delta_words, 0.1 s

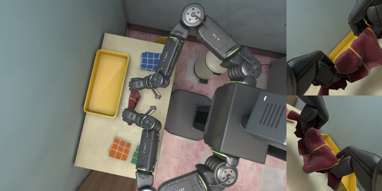R -55 877 111, -24 97 6, -97 -23 -13, 0, tips 15 34 103, 17 47 104, 2 38 105, -11 38 102, -23 40 92. L -87 878 -22, -24 97 6, 91 24 -33, 1, tips 13 -24 104, 17 -39 104, 4 -36 104, -11 -38 102, -23 -40 92. Base. Camera 995, 0 100 8, 100 0 0

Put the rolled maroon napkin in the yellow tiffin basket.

R left 18 up 5 away 11 tipleft 1 open 1t499506498i500497499m501497498r500500500l500500500 L left 17 up 5 away 11 tipleft 1 close 1t501488497i500507497m500502499r500500500l501500500 B500500500
